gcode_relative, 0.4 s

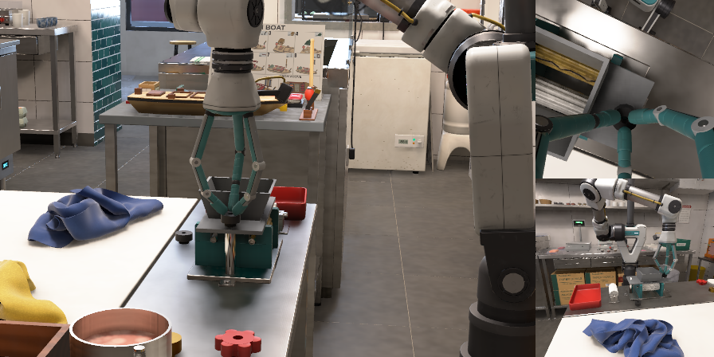R 423 144 964, 0 0 -100, -2 100 0, 10, tips 0 -12 199, 10 5 199, -10 5 199. Base. Camera 83 1391 1309, 22 -95 -23, -97 -23 2

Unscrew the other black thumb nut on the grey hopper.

G91 G1 X-0.6 Y-0.2 Z-3.1 A0.0 B0.3 C31.1 S10.6
